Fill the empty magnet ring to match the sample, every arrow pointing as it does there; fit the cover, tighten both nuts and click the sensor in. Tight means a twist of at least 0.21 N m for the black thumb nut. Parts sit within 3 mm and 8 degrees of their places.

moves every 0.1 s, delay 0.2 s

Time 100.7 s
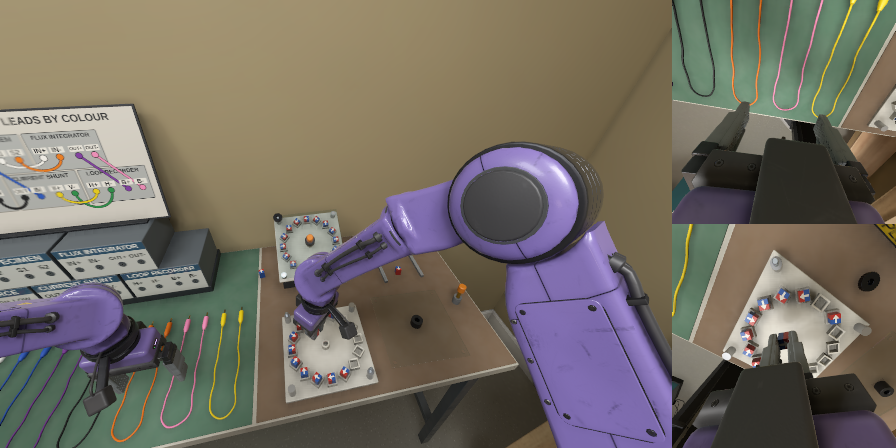C536 R493641333490599508561500579015e543523296 L417629302500600500598500521094e394522240

R547503504500536499500
R540506503500534499500
R532510503500530500500
R520514502500520500500
R510516501
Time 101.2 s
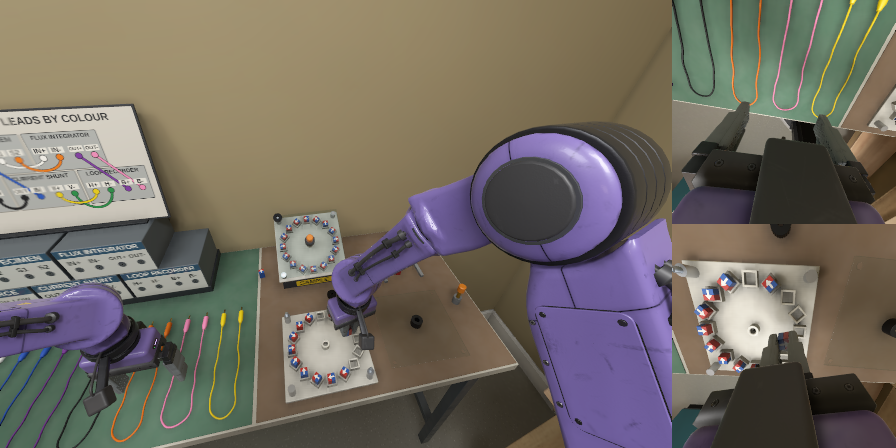C536 R512642335495599511593500537015e544518291 L417629302500600500598500521094e393522240

R503512500
hold
hold
hold
R500502499500501500500
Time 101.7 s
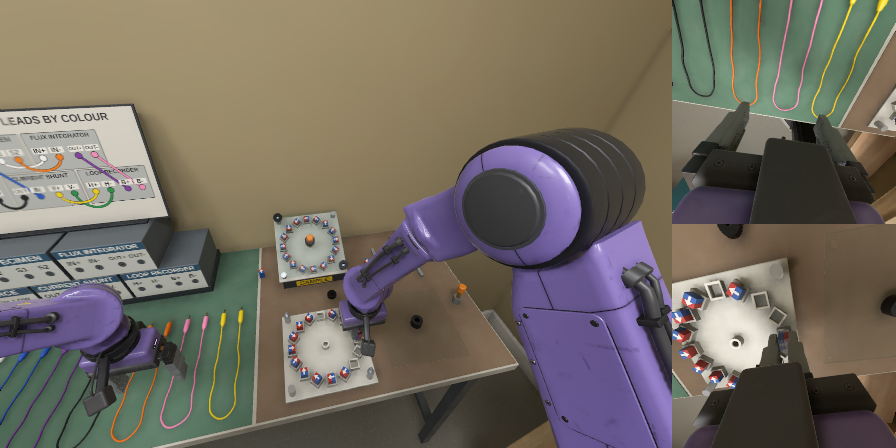C536 R517647336497599512598500521015e542520292 L417629302500600500598500521094e394522240

R500504500
R500506500
R500506500
R500507500
R500507500
R500507500
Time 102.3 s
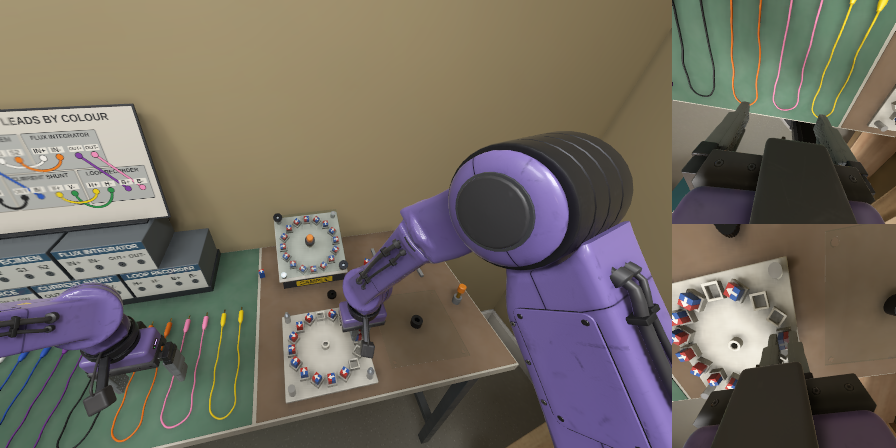C536 R517648336498599512598500520015e541521293 L417629302500600500598500521094e394522240

R500506500
hold
hold
hold
R500500500500500500510
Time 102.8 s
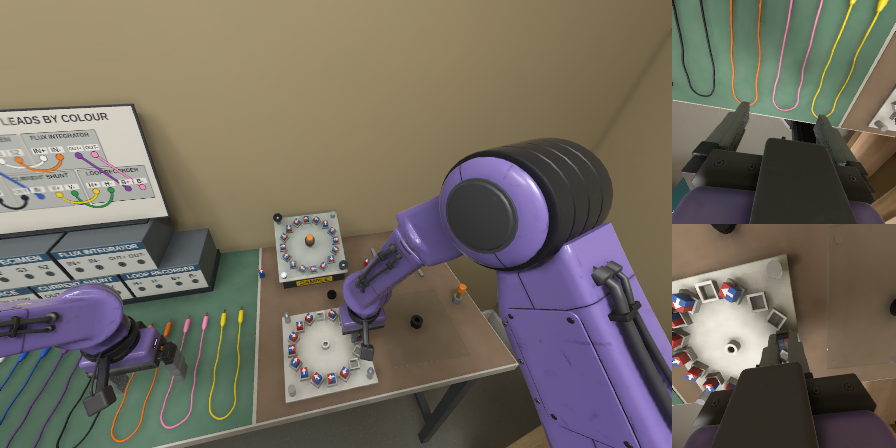C536 R517651336498599512598500520015e540523294 L417629302500600500598500521094e394522240

R500500500500500500506
hold
hold
R500499499
R500490499
R502480502500498500500
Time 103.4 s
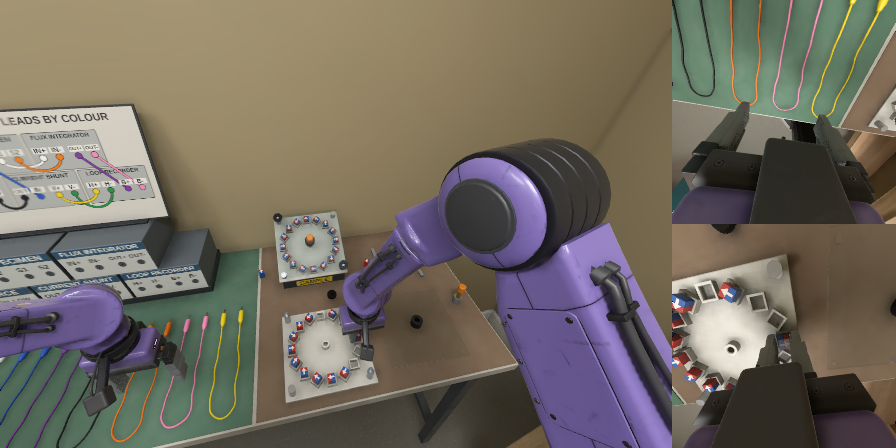C536 R517651336498599512598500520021e540523294 L417629302500600500598500521094e394522240

R508477513500490500500e527490500
R516482526499481499510
R525490540498472499500
R532496550497468499500
R536500555497465498500
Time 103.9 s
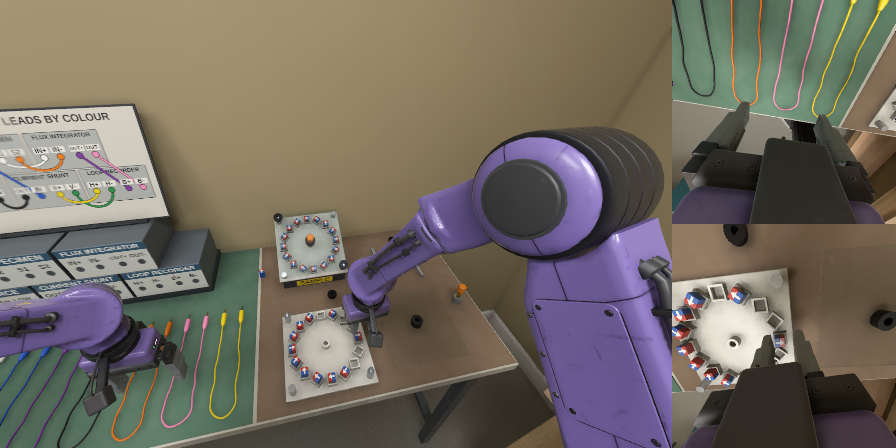C536 R520644340496599511595500532031e547520295 L417629302500600501598500521094e394522241

R537501557497463498500
R537501557498462497500
R537501557498461497500
R537501556499462497500
R537501557499462497500
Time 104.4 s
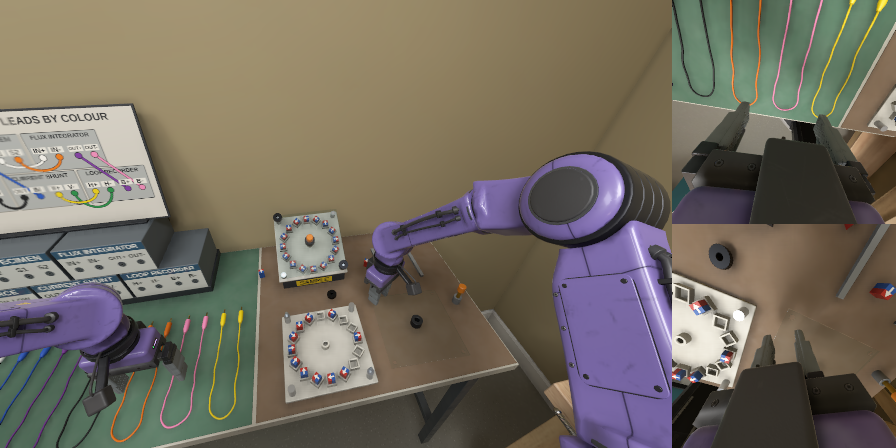C536 R533644362495600504567500574031e568531306 L417629302500600501598500521094e393522240

R537502556500463497500
R535503555500464497500
R530505547500466497500
R523507537501470497500
R513506522501479498500
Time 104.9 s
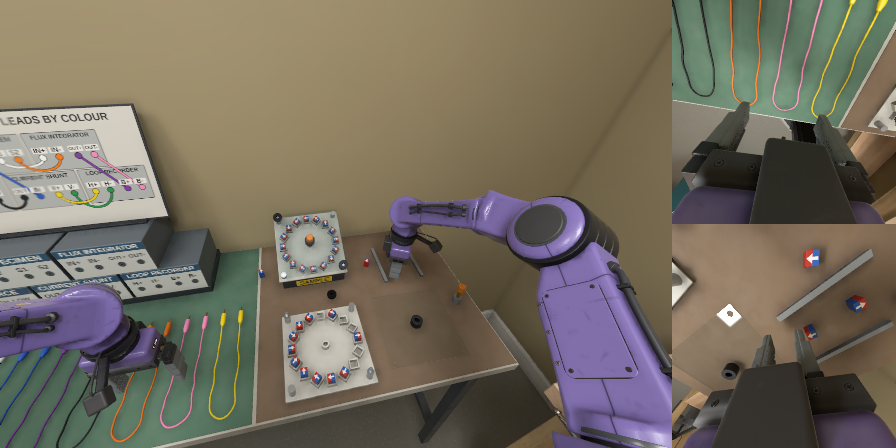C536 R549645385498600500520501598031e576550314 L417629302500600501598500521094e393522240

R505504511
hold
hold
hold
hold
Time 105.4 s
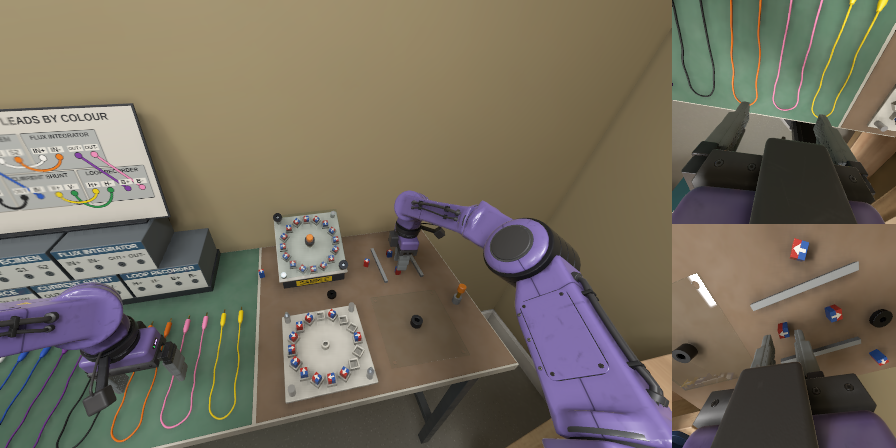C536 R554647393500600500497500600031e573561317 L417629302500600500598500521094e393522240

hold
R501507500500498500500
R502513499500497500500
R502519499500497500500
R501518500
R500513500
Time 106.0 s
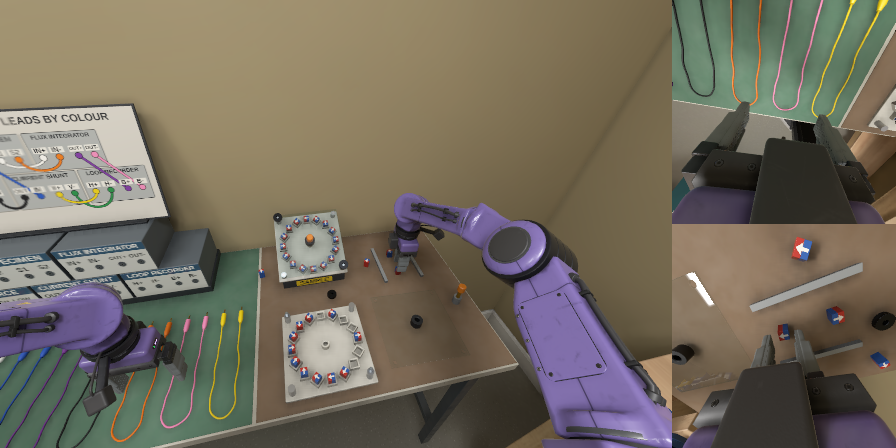C536 R554649393500600500495500600031e573562318 L417629302500600500598500521094e394522240

R500507500
hold
hold
hold
R500500500500500500469
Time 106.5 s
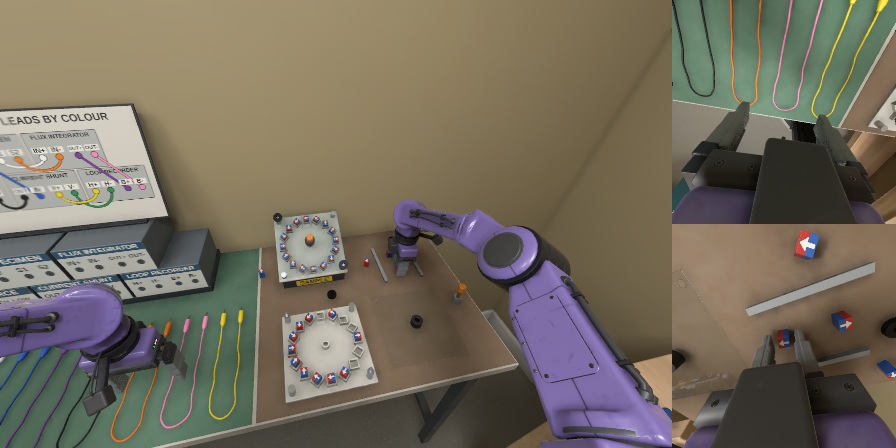C536 R554653393500600500494500600031e572565318 L417629302500600500598500521094e394522240

hold
hold
hold
R500498500
R500492500
R499485498
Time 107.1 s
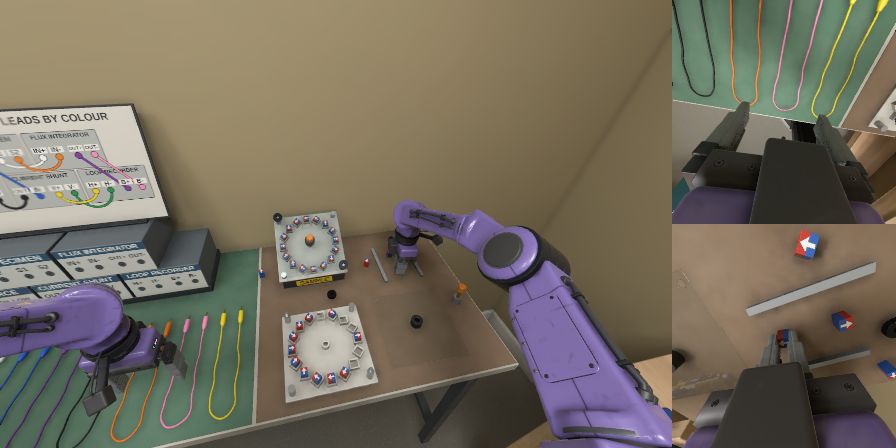C536 R554653393500600500494500600015e572565318 L417629302500600500598500521094e394522240

R493479487500499500500
R486478473500498500500
R477482457500497500500e519455486
R472487446499497500500
R468492440499497500500
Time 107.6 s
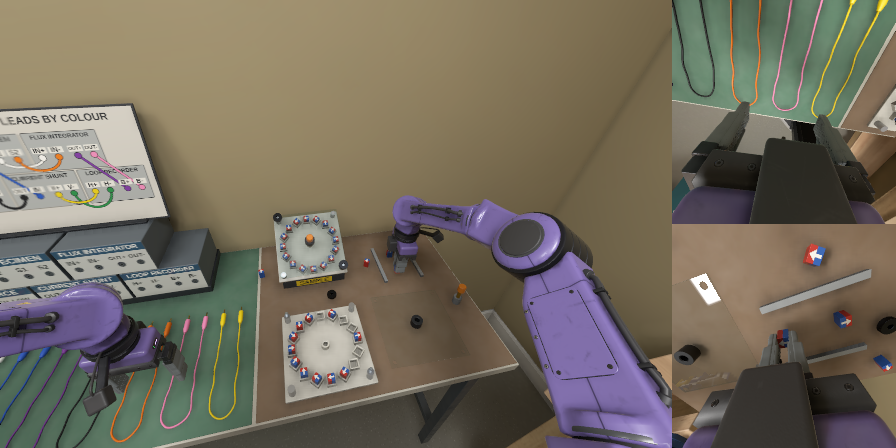C536 R551647388500600501493499600015e575558316 L417629302500600500598500521094e393522240

R467495438499497500500
R467496438499497500500
R467497438499496500500
R467497438499496500500
R467497438499496500500
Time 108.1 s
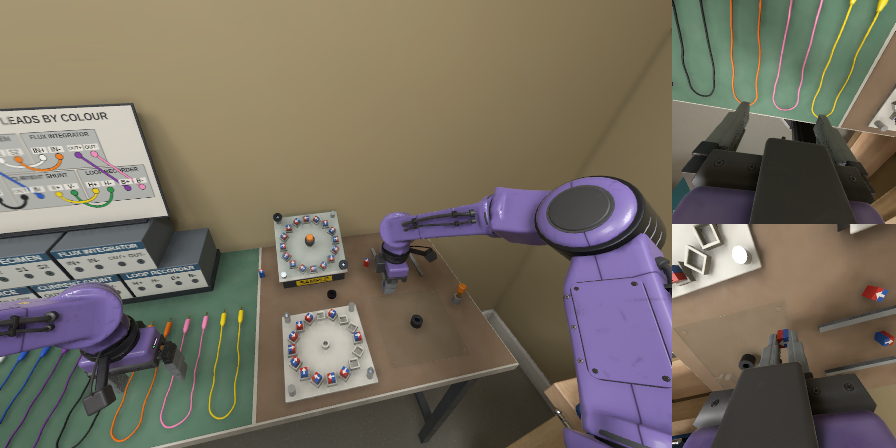C536 R539644365500600501489499599015e579541310 L417629302500600500598500521094e394522240

R467497439499497500500e486475487
R467497439499497500500
R467498439499497500500
R468499440499496500500
R471502445
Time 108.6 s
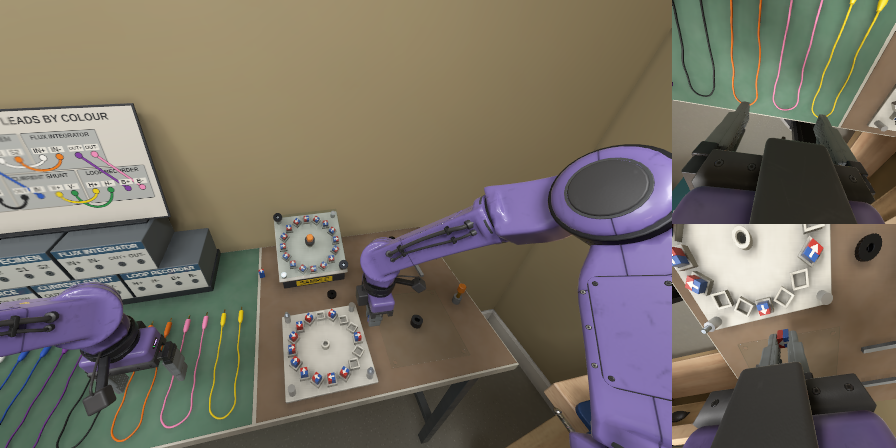C536 R525643340500600501484499599015e573529304 L417629302500600500598500521094e394522240

R476505454499497500500
R484510470
R492513485
R497512495
R500507499500500501500
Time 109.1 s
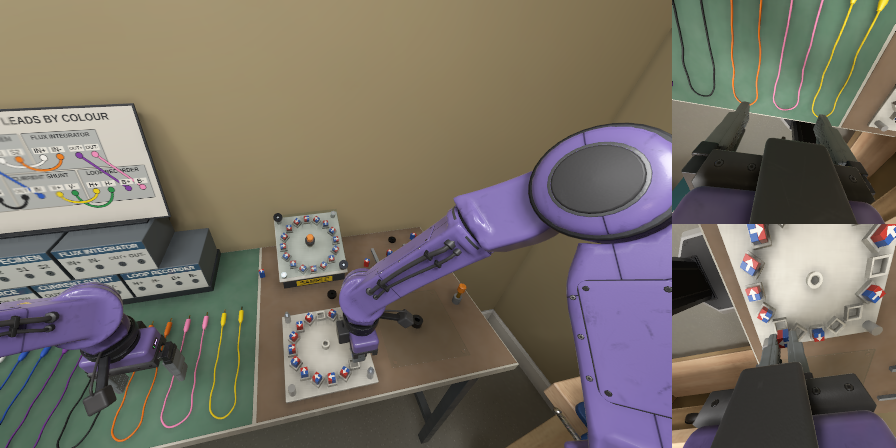C536 R516645321501600500480500598015e563523300 L417629302500600500598500521094e394522240

hold
hold
hold
hold
R500502500
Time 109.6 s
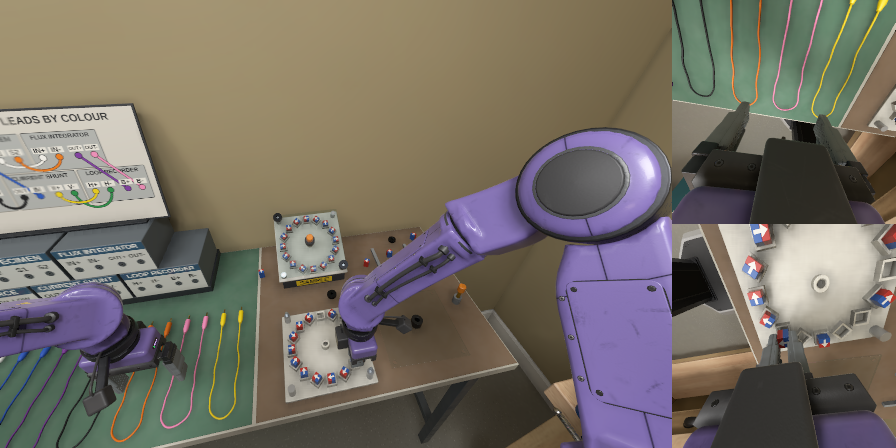C536 R515647320500600500480500598015e560524301 L417629302500600500598500521094e394522240

R499504500
R499506500
R500506500
R500507500
R500507500
R500508500
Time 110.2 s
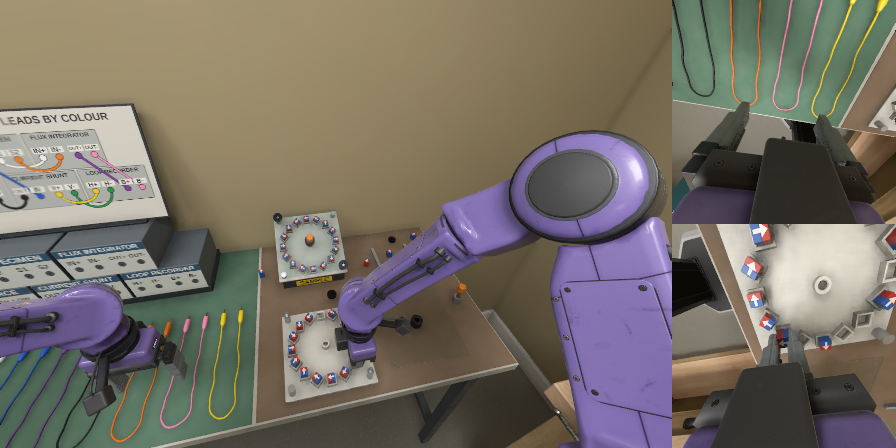C536 R515649320500600500480500598015e559525301 L417629302500600500598500521094e394522240

R500507500
hold
hold
hold
R500500500500500500510
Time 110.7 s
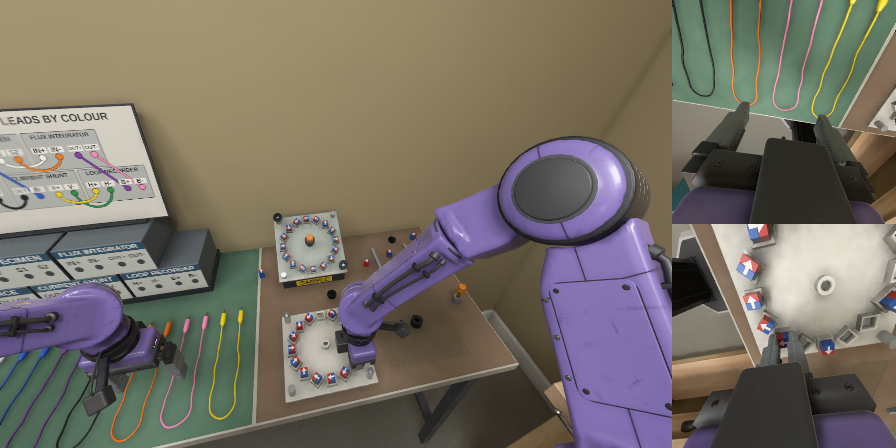C536 R515651320500600500480500598015e558526302 L417629302500600500598500521094e394522240

R500500500500500500506
hold
hold
R500498499
R500489499
R501480501500501500500
